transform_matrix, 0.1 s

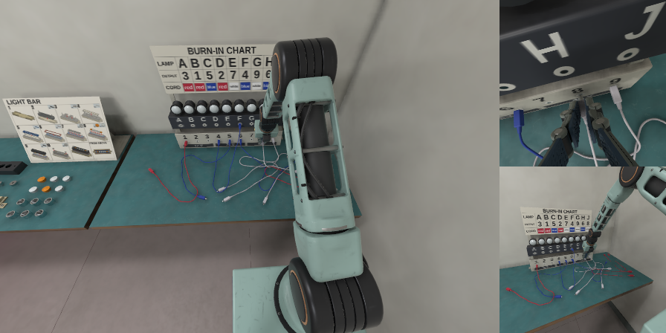R 699 18 70, 49 -1 -87, -1 -100 1, 11. Camera -3 130 708, 64 -4 -77, -6 -100 0
matrix: 0.870 -0.011 0.494 0.699 -0.007 -1.000 -0.012 0.018 0.494 0.007 -0.870 0.070; gripper: 0.011

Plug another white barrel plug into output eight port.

matrix: 0.869 -0.012 0.494 0.704 -0.007 -1.000 -0.012 0.018 0.494 0.007 -0.869 0.070; gripper: 0.005
